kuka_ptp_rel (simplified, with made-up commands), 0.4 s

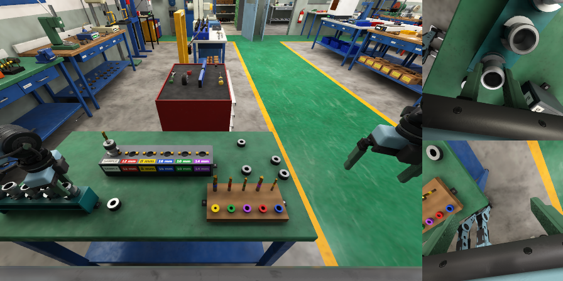R joints 101 80 -85 115 -86 98 -125, 355 -424 257, 1 0 -100, -33 -94 0, 110. L joints 82 77 -86 101 -96 80 -45, 388 475 122, 0 0 -100, 94 35 0, 30. Torso joints 520. Base. Head 0 42. Camera 90 0 601, 74 0 -67, 0 -100 0

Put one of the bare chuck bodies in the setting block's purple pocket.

R: PTP_REL {A1 -0.06, A2 0.03, A3 -0.04, A4 -0.04, A5 -0.02, A6 -0.05, A7 -0.08}
L: PTP_REL {A1 4.16, A2 1.11, A3 3.94, A4 1.75, A5 2.62, A6 7.71, A7 0.15}
L: GRIP(22.4)
